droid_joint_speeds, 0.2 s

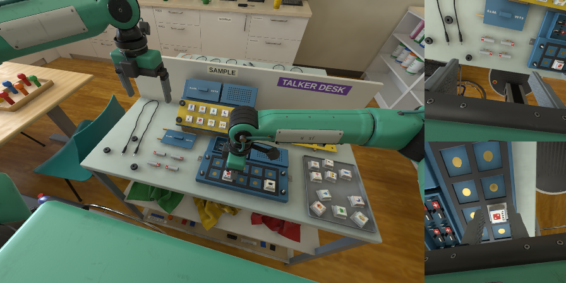R joints 88 16 -97 113 -95 84 6, 438 28 72, 0 0 -100, -100 -1 0, 36. L joints 117 61 -99 115 107 -97 54, 495 311 276, 0 0 -100, 0 -100 0, 110. Torso joints 582. Base. Camera 130 23 569, 63 17 -76, 26 -97 0

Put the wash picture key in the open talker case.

[0.03, 0.54, -0.03, 0.30, -0.02, -0.01, -0.43, 0.67, 0.00, 0.01, 0.00, 0.00, 0.00, 0.00, -0.01, 0.00, 0.000, 0.000, 0.000, 0.00]
